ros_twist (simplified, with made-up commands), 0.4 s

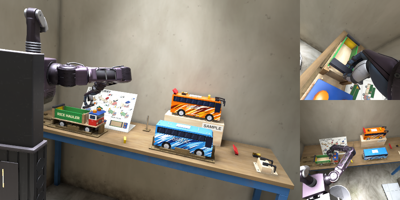R 484 -130 969, 0 -1 -100, 34 94 -1, 14, tips 13 24 104, 20 50 106, 5 51 105, -8 35 48, -18 34 44. Base. Camera -962 -614 1358, 98 4 -20, 7 -99 11

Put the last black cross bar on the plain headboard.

twist: {linear: {x: -0.002, y: 0.006, z: -0.042}, angular: {x: 0.01, y: -0.01, z: 0.05}}
gripper: {position: 0.000}
thumb: {thumb_x: 0.000, thumb_y: 0.000, thumb_z: 0.000}
index: {index_x: 0.000, index_y: 0.000, index_z: 0.000}
middle: {middle_x: 0.000, middle_y: 0.000, middle_z: 0.000}
ring: {ring_x: 0.000, ring_y: 0.000, ring_z: 0.000}
little: {little_x: 0.000, little_y: 0.000, little_z: 0.000}
cmd_vel: {linear: {x: 0.000, y: 0.000}, angular: {z: 0.000}}
